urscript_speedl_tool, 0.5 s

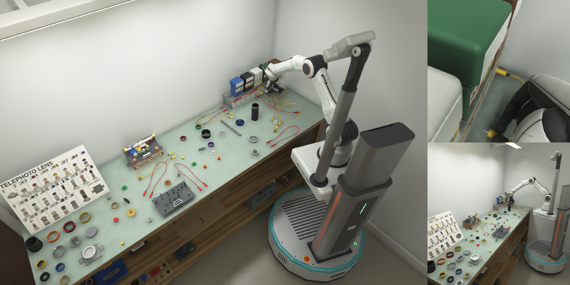R 323 1268 1699, -34 93 11, 81 23 54, 0, tips 24 53 155, 26 79 157, 9 64 89, -15 61 79, -31 60 72. Base. Camera 2110, -5 72 69, 100 7 0

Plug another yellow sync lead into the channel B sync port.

speedl(in_tool([0.035, -0.002, 0.011, 0.00, 0.00, 0.00]), a=5)
rq_move(255)
set_thumb([0.000, -0.002, 0.002])
set_index([-0.001, 0.002, 0.002])
set_middle([0.000, 0.000, 0.000])
set_ring([0.000, 0.000, 0.000])
set_little([0.000, 0.000, 0.000])
set_base([0.000, 0.000, 0.000])
